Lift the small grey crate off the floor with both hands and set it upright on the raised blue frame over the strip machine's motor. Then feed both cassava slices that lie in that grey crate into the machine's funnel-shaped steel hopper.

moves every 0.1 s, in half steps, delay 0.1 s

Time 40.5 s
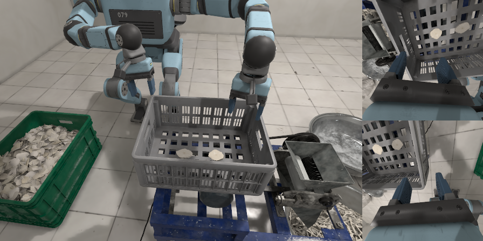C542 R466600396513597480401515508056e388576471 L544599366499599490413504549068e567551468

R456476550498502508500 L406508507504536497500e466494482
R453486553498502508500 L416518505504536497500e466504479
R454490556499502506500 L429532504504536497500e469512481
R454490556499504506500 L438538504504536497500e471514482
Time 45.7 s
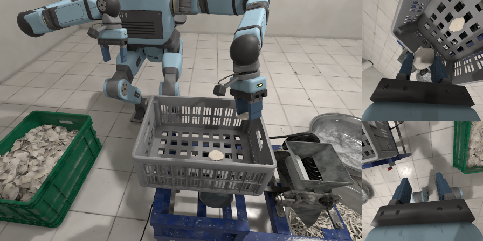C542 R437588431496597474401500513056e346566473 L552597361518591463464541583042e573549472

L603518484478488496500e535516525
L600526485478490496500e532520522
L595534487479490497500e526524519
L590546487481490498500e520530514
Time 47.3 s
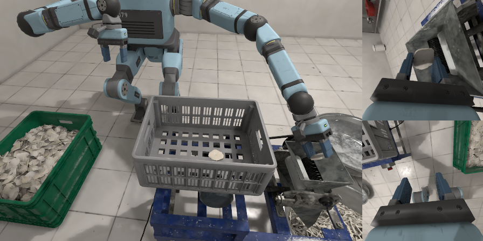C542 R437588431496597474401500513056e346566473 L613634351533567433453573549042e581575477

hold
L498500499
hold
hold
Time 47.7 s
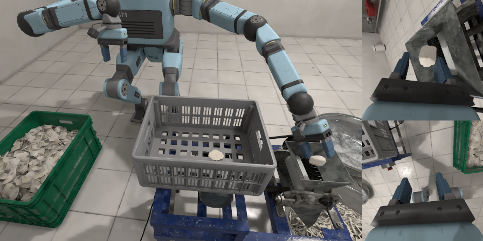C542 R437588431496597474401500513056e346566473 L613634351533567433453573549066e580575477

hold
hold
hold
hold
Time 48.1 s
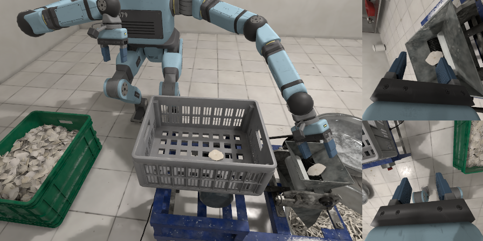C542 R437588431496597474401500513056e346566473 L613634351533567433453573549068e580575477

hold
L490486502503502499506
L476470504507504499500
L459448507512506499500
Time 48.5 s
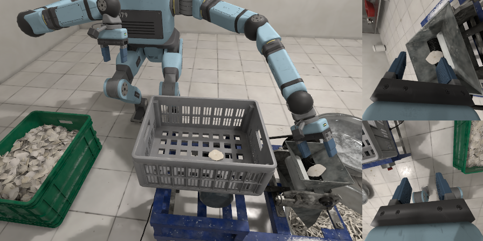C542 R437588431496597474401500513056e346566473 L612632351533567434454572551074e581574477

L445432509516508499500
L437426512519510498500e508446506
L430426511521510497500
L426426512521512497500
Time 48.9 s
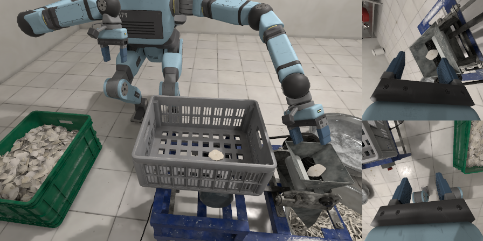C542 R437588431496597474401500513056e346566473 L599617354530575441459566562074e584564479

L421430513523514498500
L418436514525514499500
L412444514527516499500
L406460516529518500500e471466482
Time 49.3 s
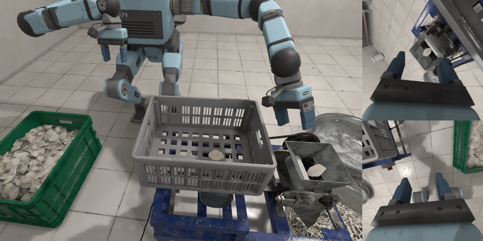C542 R437588431496597474401500513056e346566473 L581602357526584452467555577074e582555479

L406476517530520501500
L406500517530522501500
L408526516530522503500
L415552515530522503500
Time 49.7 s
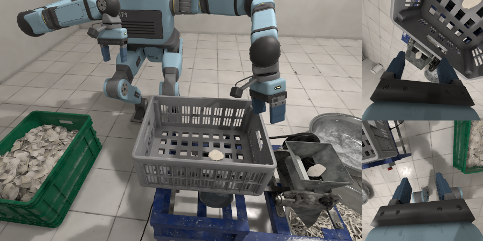C542 R437588431496597474401500513056e346566473 L561599361519593468481535591074e576550474

L424570515527520504500e461518470
L432582512524518505500
L439586511522518506500
L447592510520518505500
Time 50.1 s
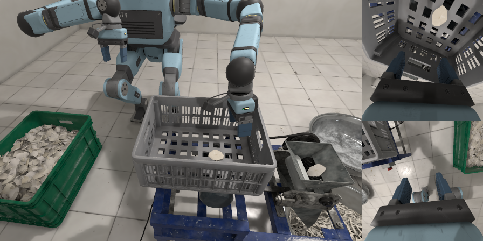C542 R437588431496597474401500513056e346566473 L544615364513598485495516599074e567555467

L453592511518516504500
L458586509515514505500e465542481
L466576506511510505500e466534482
L478554505507508503500
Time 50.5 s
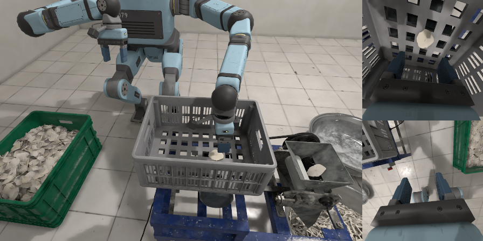C542 R437588431496597474401500513056e346566473 L534635366508600497506503600074e559565462

L488532503505506503500
L495514502
L497504501
hold
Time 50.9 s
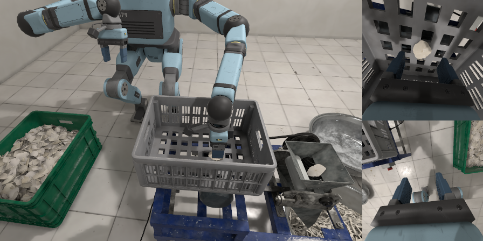C542 R437588431496597474401500513056e346566473 L531641367507600500509500600074e555570460

hold
L501508498501498498500
L504514500500496496500
L507526499500492496500
L512532499498490495500
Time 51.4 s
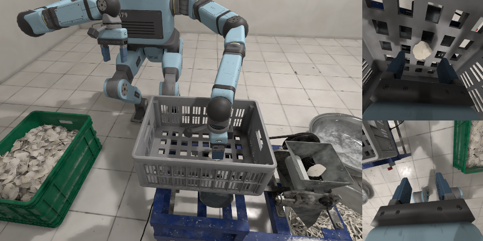C542 R437588431496597474401500513056e346566473 L532643367508600500508499600074e554571460

L510534498499490493500
L509528500501490494500
L506520501500494496500
L504512500499496497500
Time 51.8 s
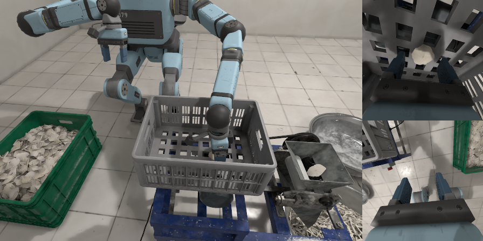C542 R437588431496597474401500513056e346566473 L534650367513599501500499600074e552575459

L500506500
hold
hold
L502500501500500500460
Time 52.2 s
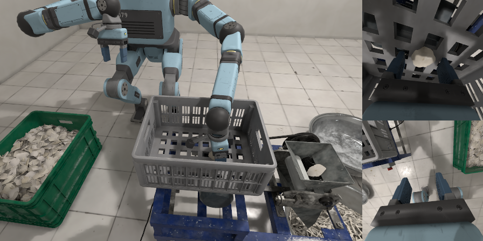C542 R437588431496597474401500513056e346566473 L534652367514599500498500600074e551576459

L502500501500500500460
L500500500500500500460
L498500499500500500460
L500500500500500500478
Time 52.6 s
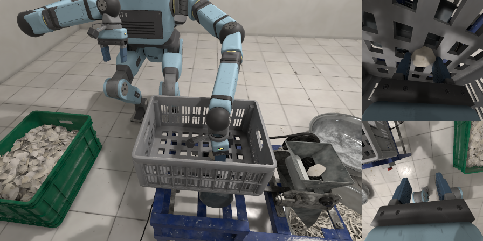C542 R437588431496597474401500513056e346566473 L534652367514599500498500600049e552576459

hold
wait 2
L503482499498500499500
L508462497495498497500
L513434495490496498500e527454508
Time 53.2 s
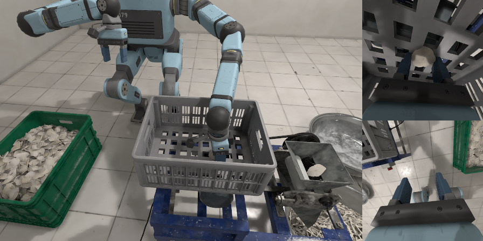C542 R437588431496597474401500513056e346566473 L535650367514599500498500600048e552575459

L520412494488496497500
L528400493486496498500
L534402494484494497500
L542404491482494496500e538450522
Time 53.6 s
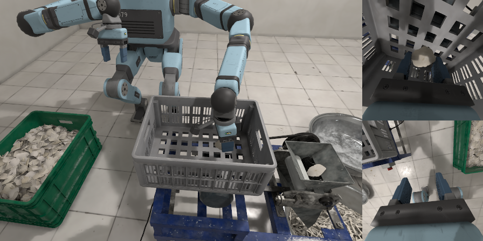C542 R437588431496597474401500513056e346566473 L539632365516598491495510599048e560564463

L550408488482494496500e535454525
L561416487480492495500e536462528
L575426487478492494500e537468529
L585444485478494496500e539484530
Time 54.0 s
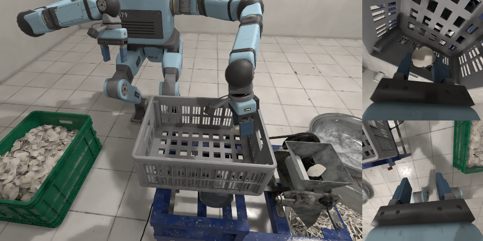C542 R437588431496597474401500513056e346566473 L550612363521595478490525596048e569554468

L594462483478492496500e536494528
L602484480478492496500e532504526
L604500481478494496500e530514521
L603518482477494498500e528520520
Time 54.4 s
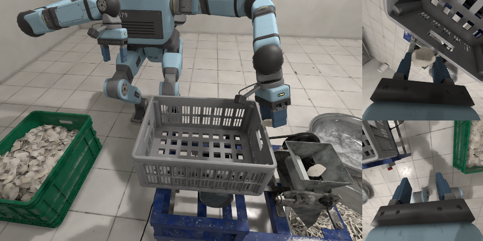C542 R437588431496597474401500513056e346566473 L571603359525590463486541590048e576552474

L599534482477494498500e523526517
L592548484477494498500e517532510
L585560485477494498500
L575570487477494498500
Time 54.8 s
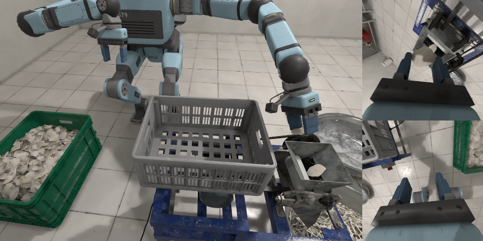C542 R437588431496597474401500513056e346566473 L593609355528582449483556581048e581558477

L568578488477494498500
L556576489478494499500
L544570492483496499500
L529552494487498499500
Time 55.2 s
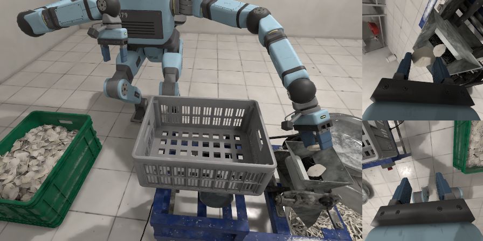C542 R437588431496597474401500513056e346566473 L609625352532572438480569569048e582569478

L517534497491498500526
L505518498
L500510500
hold
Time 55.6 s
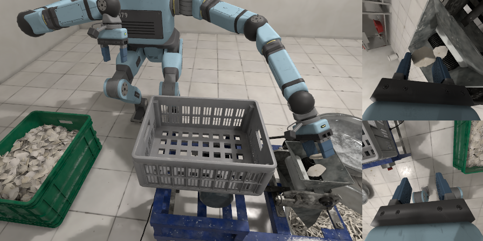C542 R437588431496597474401500513056e346566473 L613633351533567433479574564059e580575477

L500502500
hold
hold
hold
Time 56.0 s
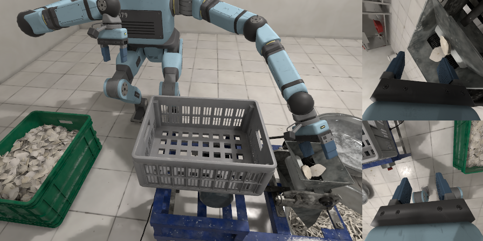C542 R437588431496597474401500513056e346566473 L613634351533567434479574564074e580575476

hold
L499486502
L497468505e514472513
L495442511e524456520
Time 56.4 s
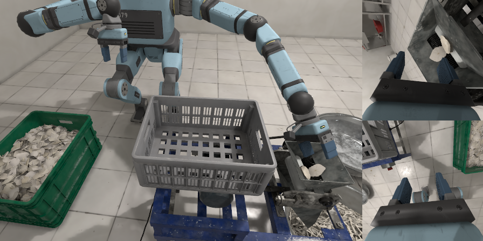C542 R437588431496597474401500513056e346566473 L613633351533567434479574564074e581574477

L492422516
L488416525
L485416533
L478418543
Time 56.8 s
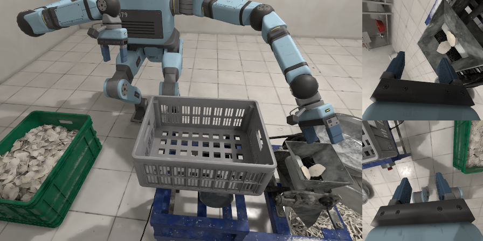C542 R437588431496597474401500513056e346566473 L611617355533567434479574564074e588564483

L473424553
L469434561e544470565
L467442566e542478566
L465444570e539486567
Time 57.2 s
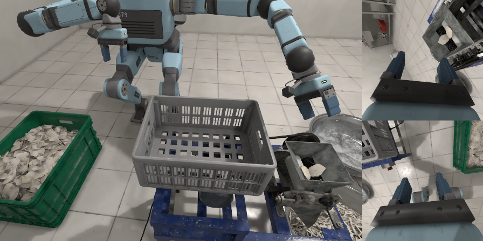C542 R437588431496597474401500513056e346566473 L605600367533567433479574564074e598557496

L468444569
L470450559
L474460550
L481474535
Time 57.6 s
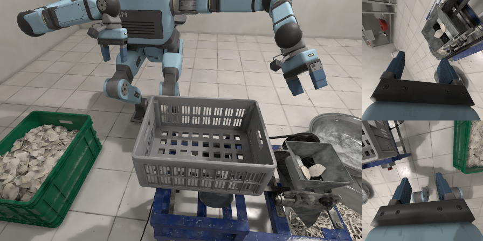C542 R437588431496597474401500513056e346566473 L598588382533567433479574564074e606555510

L490484522500500500500
L496492509
hold
hold
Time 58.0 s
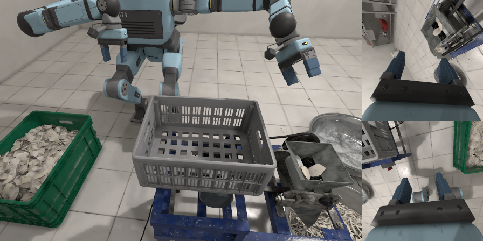C542 R437588431496597474401500513056e346566473 L595584387533567433479574564074e608556514

hold
hold
hold
hold
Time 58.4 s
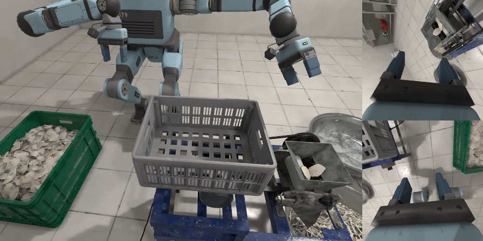C542 R437588431496597474401500513056e346566473 L595584387533567433479574564074e608556514

hold
hold
hold
hold
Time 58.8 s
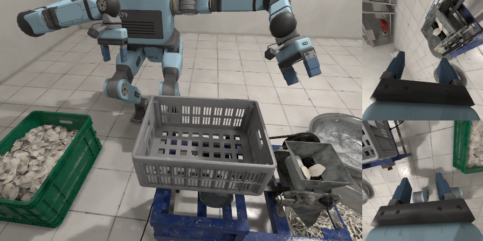C542 R437588431496597474401500513056e346566473 L595584387533567433479574564074e608556514

done
